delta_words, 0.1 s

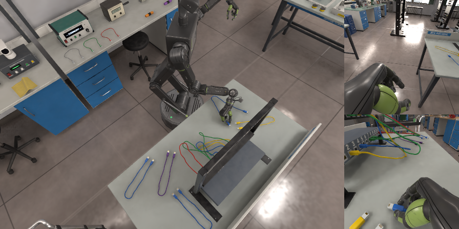R 344 1308 661, 28 77 -57, -89 -2 -45, 2, tips 15 34 124, 16 59 125, 6 44 72, -10 40 64, -21 39 57. L 433 1036 1511, -27 77 -58, -91 -1 42, 14, tips 15 -26 124, 15 -67 125, 6 -44 74, -10 -40 66, -21 -39 60. Base. Camera 1322, -5 87 49, 100 6 0

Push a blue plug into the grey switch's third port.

R down 4 close 2t500504499i501495498m500500497r500501498l501501498 L right 0 open 1t500501500i499500500m500500499r500500499l500500499 B500500500
